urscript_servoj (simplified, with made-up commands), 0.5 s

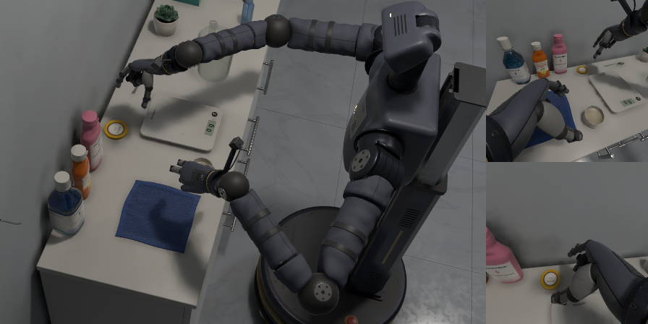R joints 78 7 -69 63 35 -70 91, 744 21 145, 24 40 -89, 88 -47 3, 59, tips 15 -4 124, 16 97 125, 7 44 74, -10 40 66, -22 39 59. L joints 29 69 -22 121 77 -58 51, 498 234 154, 0 -58 -81, -100 0 0, 84, tips 15 3 124, 24 -97 126, 6 -96 125, -10 -41 66, -22 -39 60. Torso joints 617. Camera 344 1295 1632, 3 -61 -79, -97 -20 12
right: servoj([1.3588, 0.1212, -1.2040, 1.0908, 0.6104, -1.2290, 1.5868])
right: rq_move(98)
right: set_thumb([0.015, -0.004, 0.124])
right: set_index([0.016, 0.097, 0.125])
right: set_middle([0.007, 0.044, 0.074])
right: set_ring([-0.010, 0.040, 0.066])
right: set_little([-0.022, 0.039, 0.059])
left: servoj([0.5135, 1.1967, -0.3789, 2.1123, 1.3520, -1.0061, 0.8887])
left: rq_move(32)
left: set_thumb([0.015, 0.003, 0.124])
left: set_index([0.024, -0.097, 0.126])
left: set_middle([0.006, -0.096, 0.125])
left: set_ring([-0.010, -0.041, 0.066])
left: set_little([-0.022, -0.039, 0.060])
set_torso([0.617])

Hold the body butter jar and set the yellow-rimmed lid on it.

right: servoj([1.2561, -0.0331, -1.2349, 0.7740, 0.4623, -0.9630, 1.7766])
right: rq_move(96)
right: set_little([-0.021, 0.039, 0.060])
left: servoj([0.3022, 1.0550, -0.4073, 2.0308, 1.3601, -0.7137, 0.8129])
left: rq_move(31)
left: set_index([0.024, -0.097, 0.125])
left: set_little([-0.021, -0.039, 0.060])
set_torso([0.619])
